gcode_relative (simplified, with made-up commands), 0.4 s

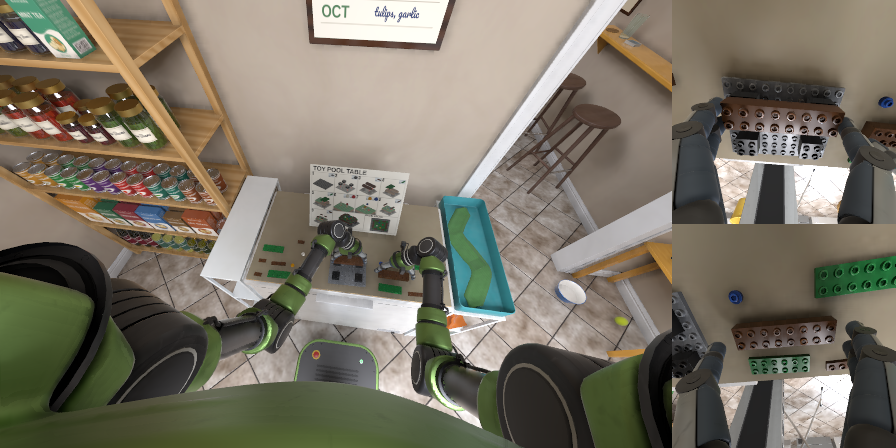R 463 -192 57, 0 0 -100, -2 -100 0, 126, tips 0 -75 145, 12 74 147, -12 74 147. L 493 3 63, 0 0 -100, 2 -100 0, 122, tips 0 69 146, 12 -71 147, -12 -71 147. Base. Camera 103 8 946, 54 7 -84, 13 -99 0

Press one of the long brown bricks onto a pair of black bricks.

T1 G91 G1 X-0.8 Y0.2 Z0.5
T2 G91 G1 X-0.8 Y0.1 Z-21.5 A0.0 B0.0 C0.0 S107.1
